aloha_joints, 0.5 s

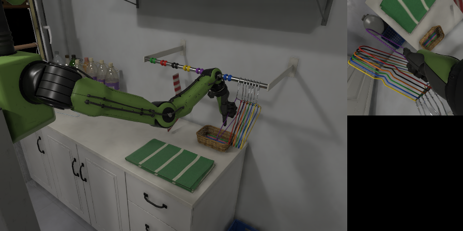R joints 51 34 56 -83 -100, 605 -595 1224, 6 -91 -40, 40 39 -83, 0, tips 54 100 78, 23 46 56, 5 45 53, -12 42 47. Torso joints 929. Base. Camera -416 -718 1733, 82 35 -46, 40 -92 2
[0.898, 0.589, 0.979, -1.457, -1.742, 0.00, 0.054, 0.100, 0.078, 0.023, 0.046, 0.056, 0.005, 0.045, 0.053, -0.012, 0.042, 0.047, 0.929, 0.000, 0.000, 0.000]

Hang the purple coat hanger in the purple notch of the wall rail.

[0.921, 0.571, 0.998, -1.515, -1.735, 0.00, 0.054, 0.100, 0.078, 0.023, 0.048, 0.055, 0.005, 0.047, 0.053, -0.013, 0.045, 0.046, 0.929, 0.000, 0.000, 0.000]
